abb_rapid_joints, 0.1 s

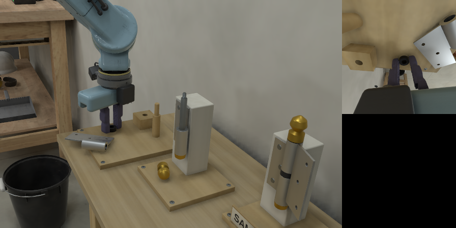R joints -34 43 -27 98 12 52 51, 573 147 14, 0 0 -100, -94 -35 0, 21. Torso joints 459. Camera 332 -520 371, 44 79 -43, 88 -47 5
MoveAbsJ [-33.8,43.2,-26.5,98.4,11.7,52.2,50.9], vmax, fine, tool0;
g_MoveTo 20.7;
Set_torso [458.8];

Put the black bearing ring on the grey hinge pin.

g_MoveTo 0.0;
